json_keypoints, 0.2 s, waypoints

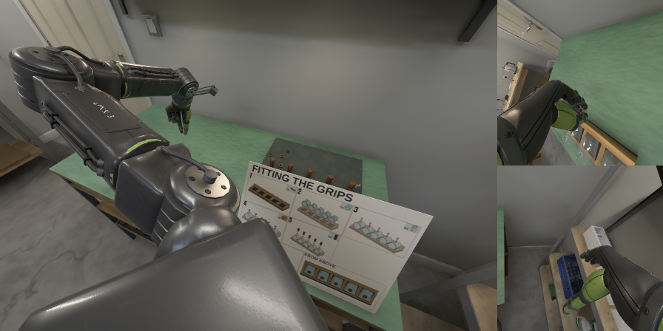R 506 -189 505, 0 0 -100, 100 0 0, 96, tips 15 -12 123, 21 106 124, 4 106 125, -13 107 122, -28 104 102. L 66 735 188, -19 -16 -97, 15 -98 13, 4, tips 15 -37 124, 24 -56 125, 6 -55 125, -10 -43 56, -22 -42 51. Base. Head 66 46. Camera 53 76 615, 28 63 -72, 91 -41 0
{"right": {"points": [506.0, -189.0, 625.1, 447.8, -189.1, 505.2, 563.8, -189.1, 504.9], "thumb": [14.9, -12.0, 123.1], "index": [21.1, 105.7, 124.2], "middle": [3.9, 106.3, 125.3], "ring": [-12.5, 106.7, 121.6], "little": [-28.1, 104.4, 102.2]}, "left": {"points": [88.8, 753.5, 304.0, 67.5, 722.9, 189.3, 64.0, 746.2, 186.2], "thumb": [15.5, -36.7, 124.2], "index": [23.7, -55.7, 125.5], "middle": [6.0, -55.3, 125.4], "ring": [-10.2, -43.0, 55.9], "little": [-22.1, -42.2, 51.0]}, "base": [0.0, 0.0, 0.000], "head": [1.152, 0.804]}

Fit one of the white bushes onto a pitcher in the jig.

{"right": {"points": [505.6, -189.2, 625.1, 447.4, -189.1, 505.2, 563.4, -189.1, 505.1]}, "left": {"points": [-27.5, 781.3, 304.6, -42.1, 756.5, 187.7, -48.7, 775.4, 186.2], "thumb": [15.6, -44.6, 121.9], "index": [22.8, -51.9, 124.2], "middle": [5.7, -50.5, 123.5], "ring": [-10.5, -42.5, 56.6], "little": [-21.7, -42.2, 50.9]}, "base": [-0.6, -0.4, 0.000], "head": [1.150, 0.803]}
